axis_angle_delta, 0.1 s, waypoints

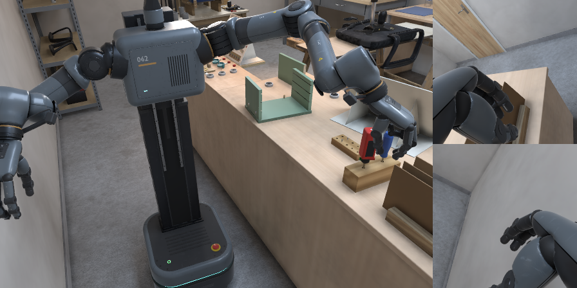R 562 -422 336, 12 -3 -99, 96 -26 12, 67, tips 17 5 124, 27 88 125, 6 88 124, -16 89 121. L 724 417 343, 0 0 -100, -71 -70 0, 18, tips 16 -30 124, 25 -64 125, 6 -64 124, -13 -40 67. Base. Camera 1236 -161 814, -81 24 -54, 32 95 -6

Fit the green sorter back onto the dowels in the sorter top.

right position: -0.4 0.0 0.2; rotation: -0.03 -1.00 -0.01 0.2
left position: -0.3 0.0 0.3; rotation: -0.14 -0.99 -0.08 0.2; gripper: 1.9; thumb: 0.0 0.1 -0.1; index: 0.0 0.1 0.0; middle: 0.0 0.0 0.0; ring: 0.0 -0.1 0.0
base: -2.2 0.0 0.0
